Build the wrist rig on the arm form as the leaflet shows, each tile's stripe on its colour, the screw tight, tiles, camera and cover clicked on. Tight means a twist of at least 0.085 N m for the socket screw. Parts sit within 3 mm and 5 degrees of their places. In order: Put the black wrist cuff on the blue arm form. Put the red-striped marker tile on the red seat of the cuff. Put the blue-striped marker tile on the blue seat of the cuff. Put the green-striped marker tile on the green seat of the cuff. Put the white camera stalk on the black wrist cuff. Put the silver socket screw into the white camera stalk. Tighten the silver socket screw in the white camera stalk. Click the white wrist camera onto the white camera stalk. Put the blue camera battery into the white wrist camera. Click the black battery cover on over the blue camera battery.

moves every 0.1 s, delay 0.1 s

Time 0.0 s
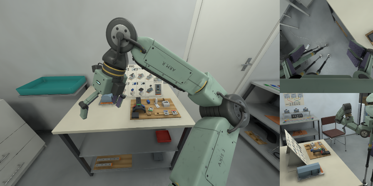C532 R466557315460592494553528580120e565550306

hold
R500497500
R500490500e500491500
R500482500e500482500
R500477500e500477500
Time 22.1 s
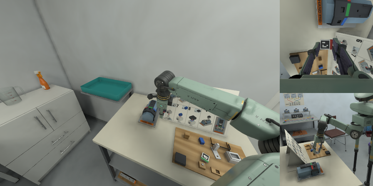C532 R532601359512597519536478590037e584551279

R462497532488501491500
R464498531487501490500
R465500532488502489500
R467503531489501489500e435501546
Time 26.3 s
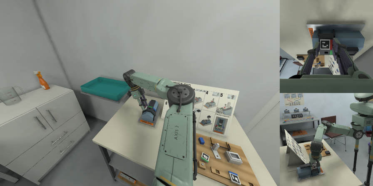C532 R508612386539591484538500592037e539553324

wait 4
R499500500
hold
R499500500500500500510
hold
hold
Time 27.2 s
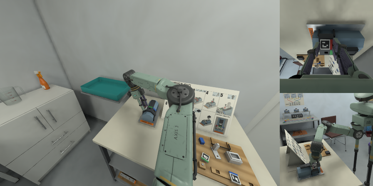C532 R508612386539591484538500592039e539553324

hold
hold
hold
R497496501
R494491502
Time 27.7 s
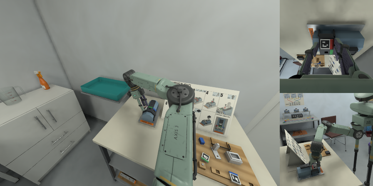C532 R508612386539591484538500592047e539553324

R490483502501500501500
R490477500503501501500
R498477492505502502500
R509481483507503504500
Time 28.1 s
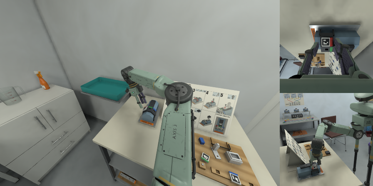C532 R504606386538591486539499592047e537550324

R518488478510505506500
R522493475513507508495
R522497476513508508500e549494462
R523498478513509508500e548508465
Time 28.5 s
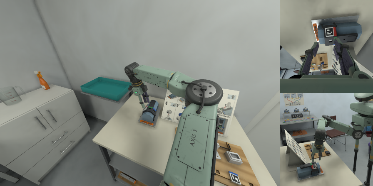C532 R511600377530595498546488588046e553543312

R523500478513510509500e546512463
R525502477512511509500e542511458
R527502475511511508500e540521459
R529503474510512508500e538525457
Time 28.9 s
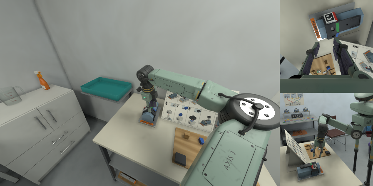C532 R521599367518597515560477576042e573546294

R532504472510514508500e534521451
R533504469508514506500e527516449
R535504466506515505500
R538505465504517505500
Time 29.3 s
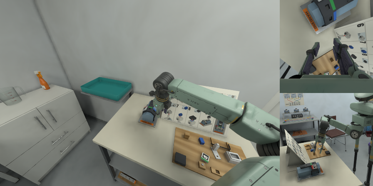C532 R535601354512596527577474559042e588556272

R539505465503518504500e510504444
R539506464501518502500e505500446
R539506463499518501500e502501449
R538507464498518501500
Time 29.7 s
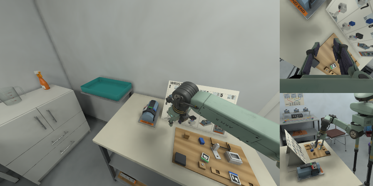C532 R552603338514595529591476535042e593559247

R539507464498518501500
R539508463498518501500
R539508463499518502500
R538508464500518502500
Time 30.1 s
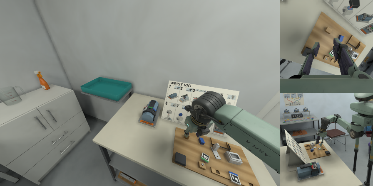C532 R566606324519595524597478513042e592562226

R538508465501518504500
R537509465502517506500
R536511466503516507500
R535512466504515508500
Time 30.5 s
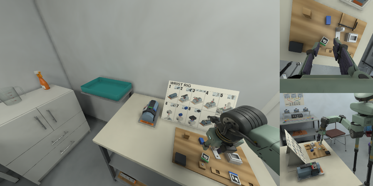C532 R585610307518596520597485483042e587568207

R533513468505512507500
R532515470504509506500
R526517476502505504500
R518517484501503502500
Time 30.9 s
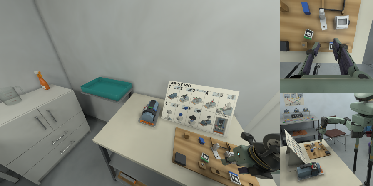C532 R600616292511596524593498464042e579579191

R509514492e495514494
R503510497e498509497
R500506499
hold
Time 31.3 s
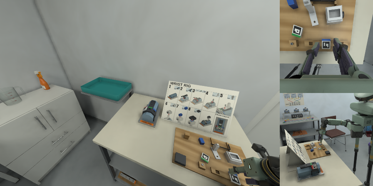C532 R605622288510596525592500462042e576585188

hold
hold
hold
R500507500
R499515499
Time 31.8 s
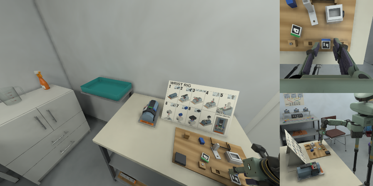C532 R605622287510596524592500462042e576584188

R498516499
R499512500501500500500
R499506500
R500502500
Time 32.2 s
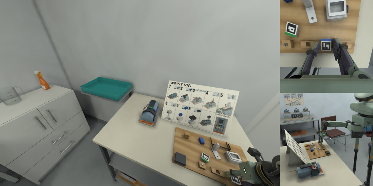C532 R604629287510596525592500462042e575588187

hold
hold
R500500500500500500460
R500500500500500500460
R500500500500500500460
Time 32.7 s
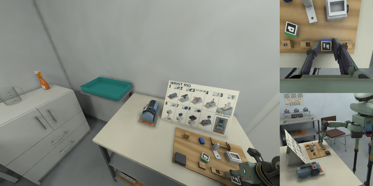C532 R604629287510596525592500462039e575588187

hold
hold
hold
hold
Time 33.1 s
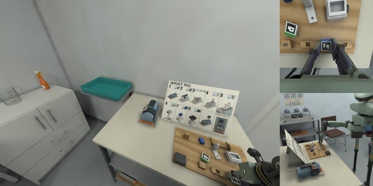C532 R604629287510596525592500462031e575588187

hold
R500495500
R500489500
R497482504
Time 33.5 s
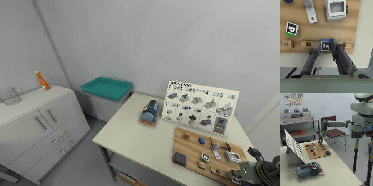C532 R604627287510596525592500462031e575588187

R492478510
R484478520
R477479529499501500500
R473483535499502499500
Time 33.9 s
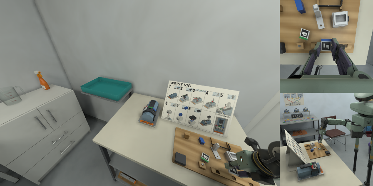C532 R599618294511596525592500461031e578582191

R470486539500502497500
R470489539500501496500
R470490539501501496500
R469491540501502496500
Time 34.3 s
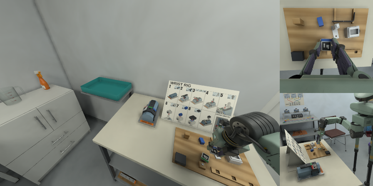C532 R586612311516596523591495459031e587572206

R470492539502502497500
R469493539e511489546
R469493540503501502500
R468494540504500505500
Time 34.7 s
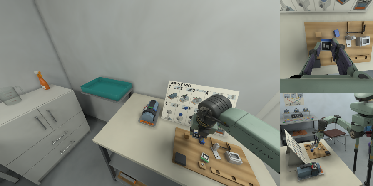C532 R574609326520595524590492457031e593564227

R469495539505499508500
R469495538506499512500
R469496538507499515500
R474498533507498516500
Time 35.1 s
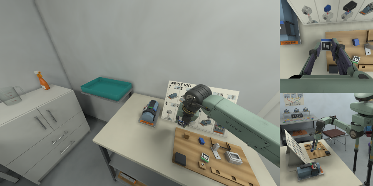C532 R559606346506595532590509457031e595564245

R476498529507498517500
R479498526507498517500
R481499523506498516500
R481500522506498516500
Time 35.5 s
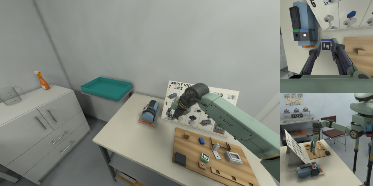C532 R548606359481590540586535462031e596573254

R481501521506498516500
R479502522506498516500
R478504523506498515500
R479507520504498510500
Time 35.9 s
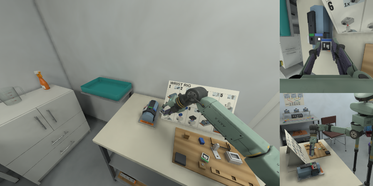C532 R539606368460579546575557468031e595585259

R482509516503499506500
R487509510
R492507504
hold
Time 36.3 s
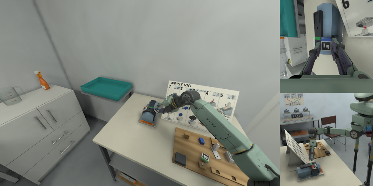C532 R532610374453574549571564471031e594592265

hold
R501500500
hold
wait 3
R498503501
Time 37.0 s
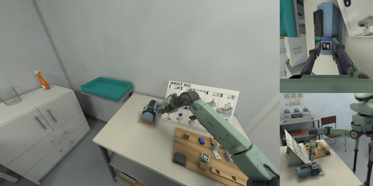C532 R532610375453574549571564471031e594593265

R496506502
R495507503
R496505502
R497503501
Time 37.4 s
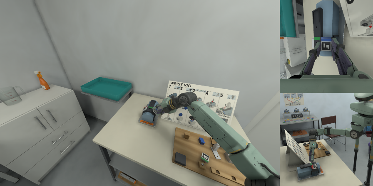C532 R530613375453574549571564471031e593593266

R497502501
hold
R499501500
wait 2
R498502501
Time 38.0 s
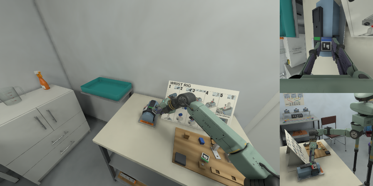C532 R530613376453574549571564471031e593594266

R497504501
R495506502
R494508503
R493509503
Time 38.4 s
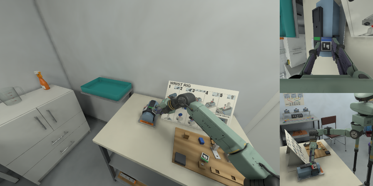C532 R529614376453573549571564471031e593594267

R492510503
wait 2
R493508503
R494507503
R497504502
R499501501
R500499500
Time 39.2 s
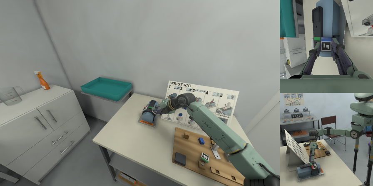C532 R530614376453573549571564471031e593594267

R500498500
hold
hold
hold
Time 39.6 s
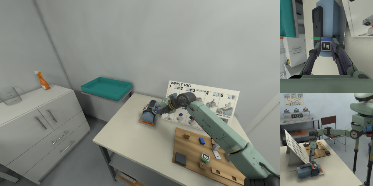C532 R530613376453574548571564471031e593593266

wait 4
R501500499
hold
hold
R499500500
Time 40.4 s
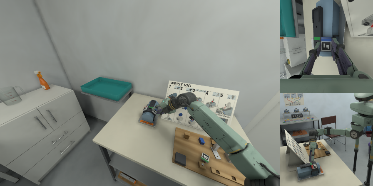C532 R530613375453574549571564471031e593594266

R498501501
hold
R500501500500500501510
hold
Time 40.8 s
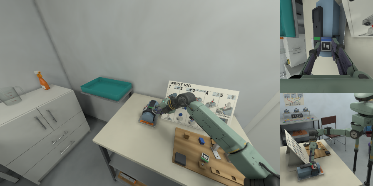C532 R530613376453574549571564471031e593594267

hold
hold
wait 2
R503496499
R507491496500500499500
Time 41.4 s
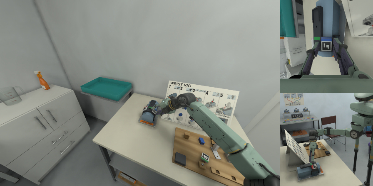C532 R530614376453573549571565471041e593594266

R515487490499499495500e503489493
R522486483498498490500e504481490
R525489478497495482500e504471490
R525493475496492474504
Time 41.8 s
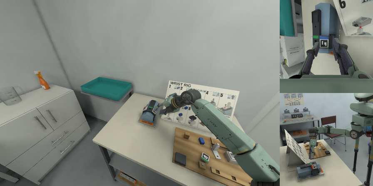C532 R534609372456576547574561471041e594589263

R526496473495490470500
R526499471494488469500
R529501467493485468500
R530502464493482471500
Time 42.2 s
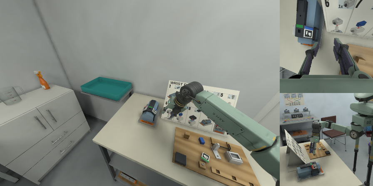C532 R547606359488592537596520482045e595572259

R533503459493479475500
R536504456493476480500
R536506454492473488500
R537509453491471495500
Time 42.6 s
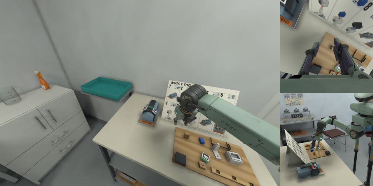C532 R561607342514595529597481513045e594563245

R537511453490470501500
R535513454489471506500
R532516458489474509500
R527518464490478509500
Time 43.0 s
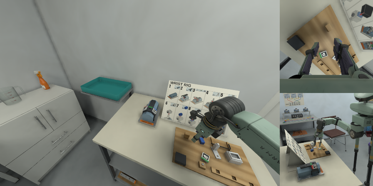C532 R577612321504598520581485556045e593573222

R520520473493485507500
R513520483496492503500
R506517492498496501500
R502511497
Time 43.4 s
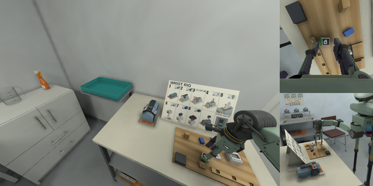C532 R586620309490599510566499575045e591580215

R501506499
hold
hold
hold
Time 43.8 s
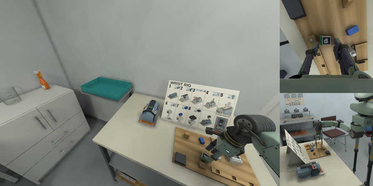C532 R587623308489599509565500576045e591582214

hold
R498507500
R497514500500501499500
R498515500
R499512500
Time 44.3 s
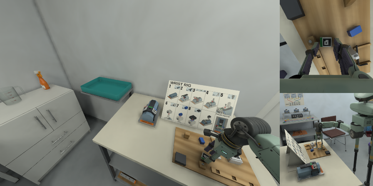C532 R586626308490599509566500575045e591583214

R500507500
hold
hold
R499500500500500500460
